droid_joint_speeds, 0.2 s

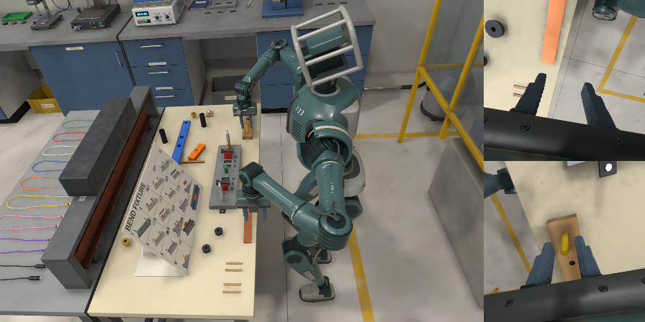R joints 98 69 -109 127 -94 79 -32, 350 -272 69, -1 0 -100, 100 0 -1, 30. L joints 122 92 -119 137 -89 93 -43, 286 341 131, 0 1 -100, -100 -3 0, 50. Torso joints 401. Base. Camera 204 1107 1099, 10 -73 -67, -99 -6 -9

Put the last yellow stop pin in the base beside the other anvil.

[-0.01, 0.02, 0.00, 0.01, -0.01, -0.02, -0.01, 0.73, 0.00, 0.00, 0.00, 0.00, 0.00, 0.00, 0.00, 0.54, 0.000, 0.000, 0.000, 0.00]
